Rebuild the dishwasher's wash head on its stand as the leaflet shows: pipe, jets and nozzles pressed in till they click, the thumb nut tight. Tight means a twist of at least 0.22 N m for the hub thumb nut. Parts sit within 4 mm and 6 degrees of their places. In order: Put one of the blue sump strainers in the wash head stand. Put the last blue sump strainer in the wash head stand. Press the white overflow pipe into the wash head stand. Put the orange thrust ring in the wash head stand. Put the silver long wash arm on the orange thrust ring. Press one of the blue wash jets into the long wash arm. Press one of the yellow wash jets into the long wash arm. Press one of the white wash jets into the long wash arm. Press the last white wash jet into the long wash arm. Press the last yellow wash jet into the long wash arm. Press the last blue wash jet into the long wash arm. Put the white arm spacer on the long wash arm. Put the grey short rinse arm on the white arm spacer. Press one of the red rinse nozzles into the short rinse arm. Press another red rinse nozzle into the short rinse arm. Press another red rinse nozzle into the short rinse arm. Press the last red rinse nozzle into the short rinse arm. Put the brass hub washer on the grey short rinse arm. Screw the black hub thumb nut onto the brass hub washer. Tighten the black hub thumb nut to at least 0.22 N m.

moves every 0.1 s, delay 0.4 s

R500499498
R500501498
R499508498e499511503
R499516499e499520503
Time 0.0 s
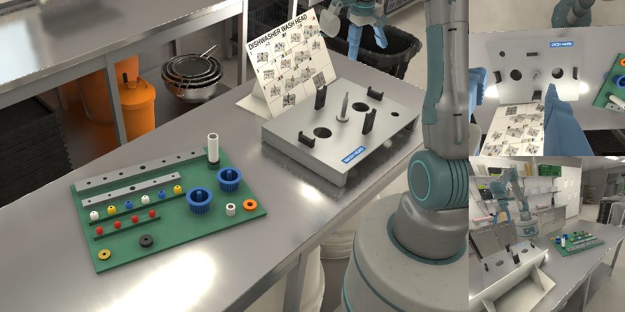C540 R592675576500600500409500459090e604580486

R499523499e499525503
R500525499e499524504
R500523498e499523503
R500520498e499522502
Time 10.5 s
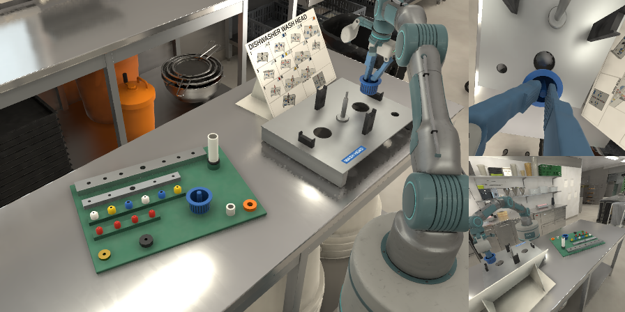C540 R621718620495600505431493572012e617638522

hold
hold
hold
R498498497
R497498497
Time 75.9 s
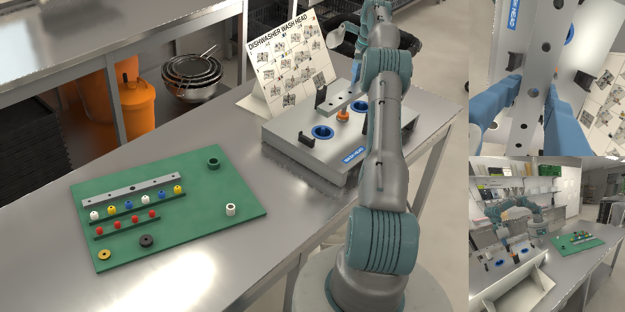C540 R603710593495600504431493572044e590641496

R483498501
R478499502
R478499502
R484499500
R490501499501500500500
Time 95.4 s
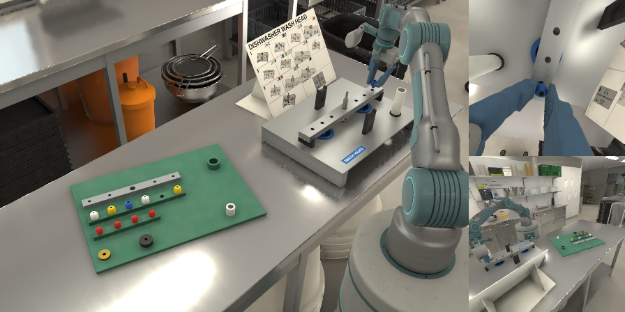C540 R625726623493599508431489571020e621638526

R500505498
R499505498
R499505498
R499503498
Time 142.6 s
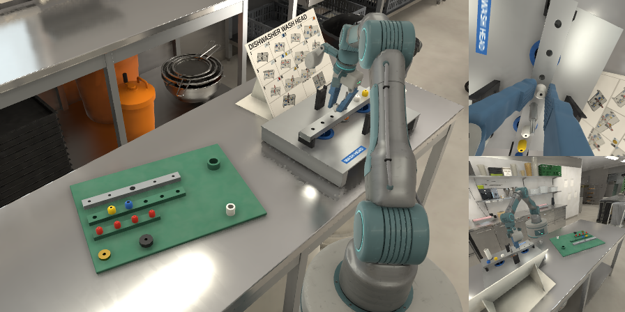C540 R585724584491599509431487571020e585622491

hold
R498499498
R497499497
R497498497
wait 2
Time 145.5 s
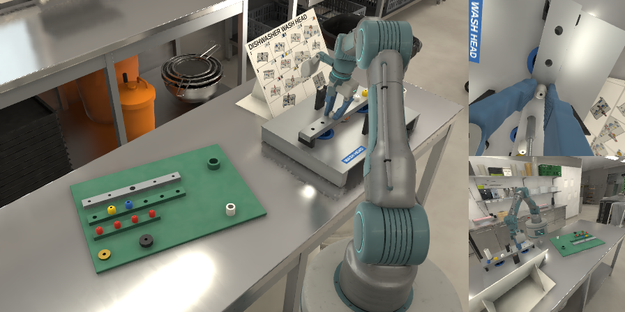C540 R582730581491599509431487571020e583622491

hold
R500498498
R500500498500500500515
R499500498500500500513
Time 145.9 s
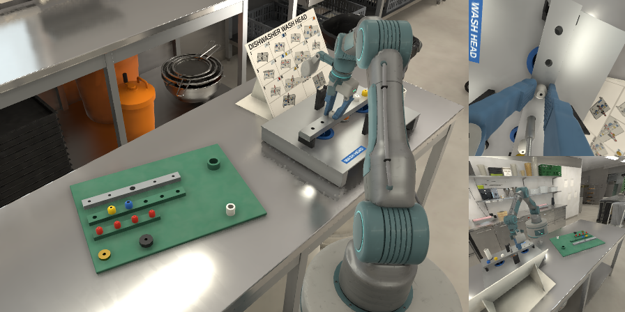C540 R582730581491599509431487571020e583621491

hold
hold
R500497499
R499489499
R497481499
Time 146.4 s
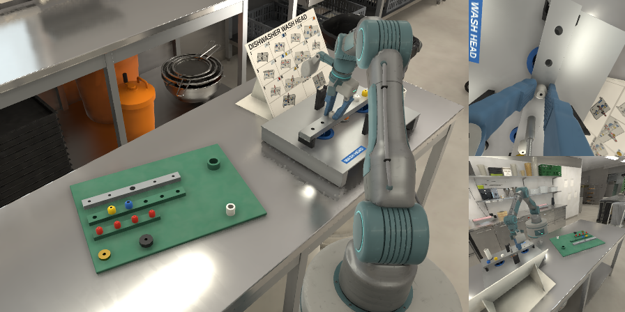C540 R582730581491599509431487571023e583621491

R491477496
R484479491
R471485483
R459489477
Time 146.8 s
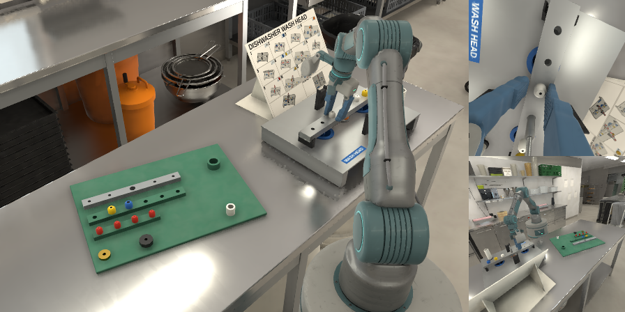C540 R582729582491599509431487571033e583621491

R451494473
R450498473
R450502473
R450503472499500500500
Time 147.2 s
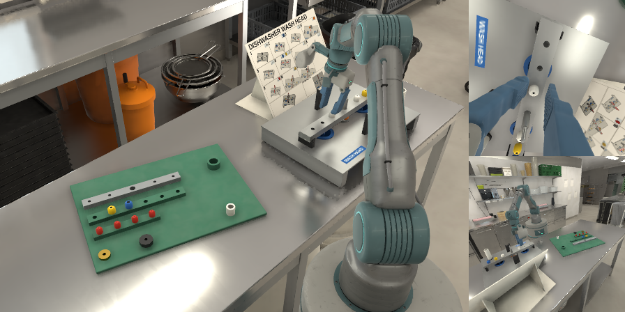C540 R575721578491599509431487571033e580615486

R450504472
R450504472
R450505472
R450506473500500500500
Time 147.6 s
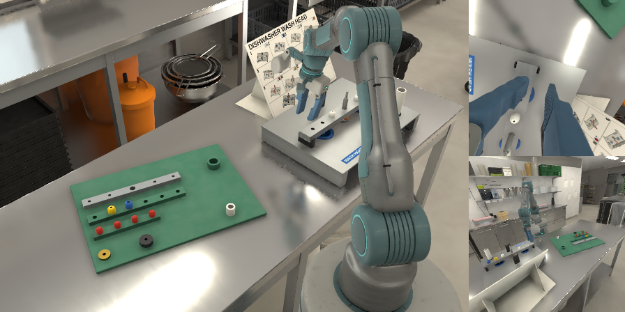C540 R554720568491599509431487571033e570609479

R450507473
R450507473
R451507473
R451507472
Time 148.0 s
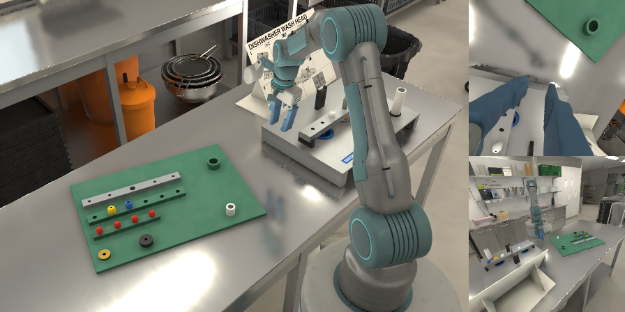C540 R532723557492599509431488572033e560606474

R451507473
R451507473
R451508473
R451508473
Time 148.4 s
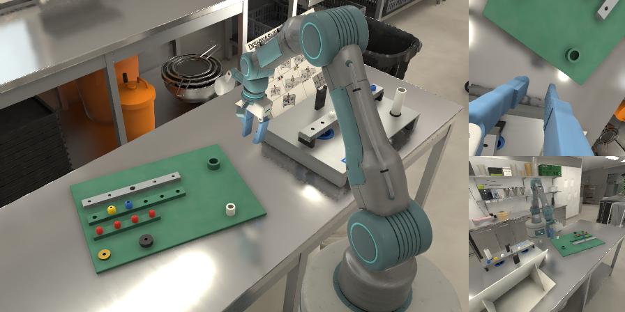C540 R511726546492599509431488572033e550606470

R451508474
R451507474
R452508473499500500500
R452507473
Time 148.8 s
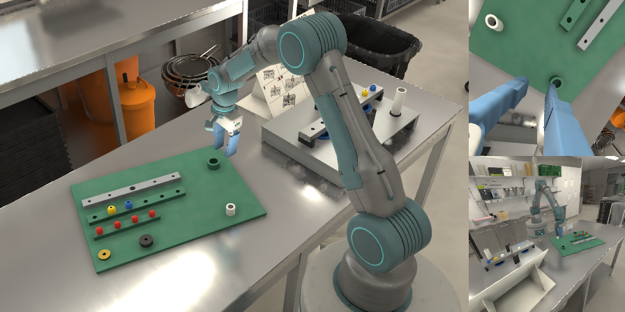C540 R489730534492599509431488572033e539609466

R452507474
R452507473
R452507473
R451507474
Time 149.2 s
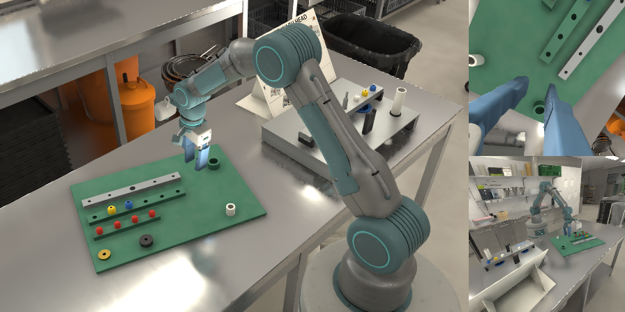C540 R468734523493599508431489572033e527614463

R451506474
R452506474
R454505475
R458504476
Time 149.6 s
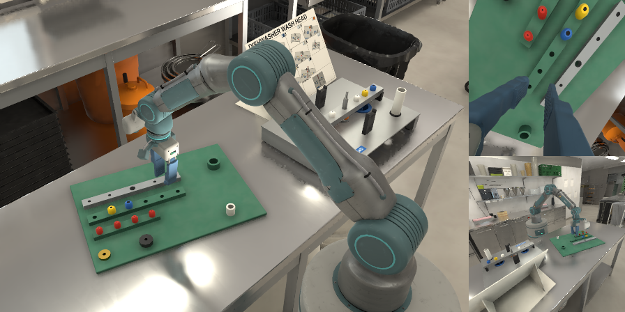C540 R446737512493599508431490572033e515621459

R467502481
R477501487
R487499493
R494499496
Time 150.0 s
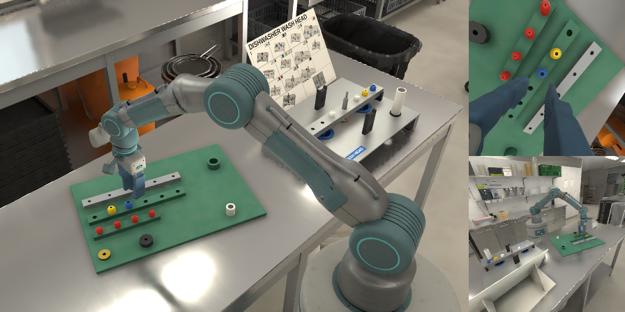C540 R425741502493599508431490572033e503632454

hold
hold
hold
hold
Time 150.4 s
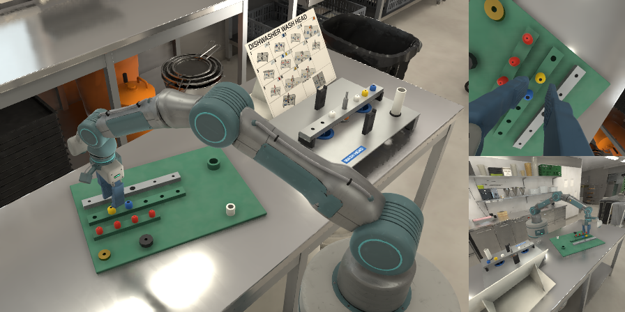C540 R414742496493599508431490572033e497640451

hold
R503498500
R504498500
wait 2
R501499499
